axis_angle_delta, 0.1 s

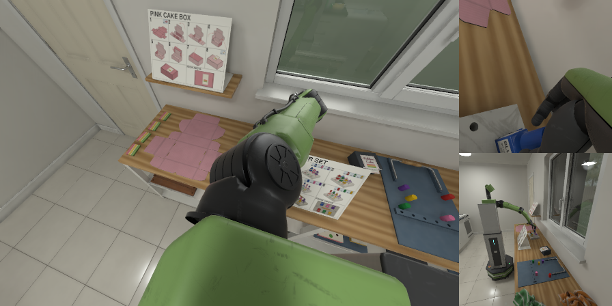R 79 -731 858, -19 -11 -98, 66 -75 -4, 19, tips 15 23 124, 16 71 126, 6 43 74, -10 40 66. Base. Head -72 56. Camera 72 -68 1584, 17 -53 -83, -95 -31 0

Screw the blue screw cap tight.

position: -0.9 1.0 0.0; rotation: 0.58 0.80 -0.18 1.9; gripper: 1.9; thumb: -0.1 0.0 0.0; index: 0.0 0.0 0.0; middle: 0.0 0.0 -0.1; ring: 0.0 0.0 0.0
base: 0.0 0.0 0.0
